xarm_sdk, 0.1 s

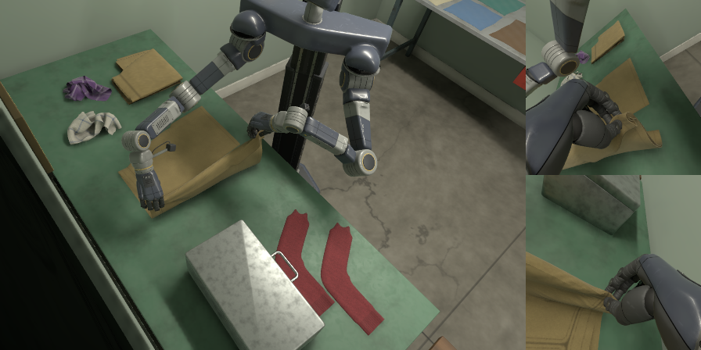R 667 -283 892, 0 0 -100, 72 69 0, 2, tips 16 41 122, 21 59 125, 4 58 125, -13 54 122, -28 55 109. L 308 -49 1000, -5 -12 -99, 37 92 -13, 0, tips 16 -45 122, 22 -58 125, 4 -58 125, -12 -54 122, -27 -55 109. Base. Camera 1231 199 2041, -58 -13 -80, -35 93 10
right.set_servo_cartesian([666.9, -282.8, 892.0, -179.8, 0.0, 134.0])
right.set_gripper_position(18)
right.move_thumb(16.2, 41.3, 122.4)
right.move_index(21.0, 59.0, 125.5)
right.move_middle(4.2, 57.6, 124.9)
right.move_ring(-12.6, 53.5, 122.0)
right.move_little(-27.9, 54.6, 109.3)
left.set_servo_cartesian([307.7, -49.0, 999.6, -172.3, -0.1, 158.2])
left.set_gripper_position(0)
left.move_thumb(16.4, -44.7, 121.6)
left.move_index(22.0, -58.3, 124.8)
left.move_middle(4.1, -58.5, 124.6)
left.move_ring(-12.3, -53.9, 122.0)
left.move_little(-27.5, -55.3, 109.5)
base.move(0.0, 0.0, 0.0)

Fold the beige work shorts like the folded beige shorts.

right.set_servo_cartesian([666.1, -285.5, 891.4, -179.9, 0.0, 134.0])
right.set_gripper_position(4)
right.move_thumb(18.2, 64.7, 111.2)
right.move_index(20.5, 42.7, 119.1)
right.move_middle(4.5, 50.5, 121.7)
right.move_ring(-12.5, 52.7, 121.7)
right.move_little(-27.9, 54.5, 109.3)
left.set_servo_cartesian([306.3, -51.0, 999.5, -172.6, -0.1, 158.1])
left.move_thumb(18.7, -64.3, 111.5)
left.move_index(20.3, -43.8, 118.8)
left.move_middle(3.9, -51.1, 121.5)
left.move_ring(-12.3, -53.8, 122.0)
left.move_little(-27.4, -55.3, 109.5)
base.move(-25.6, -44.9, 0.0)
